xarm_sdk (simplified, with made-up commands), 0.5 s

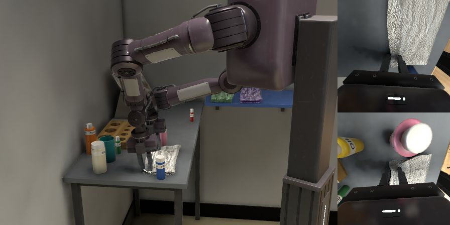R 552 -59 17, -10 -6 -99, -88 -46 12, 22. L 462 108 18, -10 -6 -99, -88 -47 12, 22. Base. Camera -411 1115 688, 57 -76 -32, -80 -60 -2
right.set_servo_cartesian([551.5, -59.2, 17.2, 173.2, -0.2, -62.2])
right.set_gripper_position(167)
left.set_servo_cartesian([462.3, 107.7, 17.5, 173.3, -0.1, -61.9])
left.set_gripper_position(169)
base.move(0.0, 0.0, 0.0)

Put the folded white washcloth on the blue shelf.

right.set_servo_cartesian([549.5, -61.0, 15.7, 172.0, -0.2, -62.1])
right.set_gripper_position(138)
left.set_servo_cartesian([460.6, 106.6, 16.8, 172.1, -0.1, -61.9])
left.set_gripper_position(141)
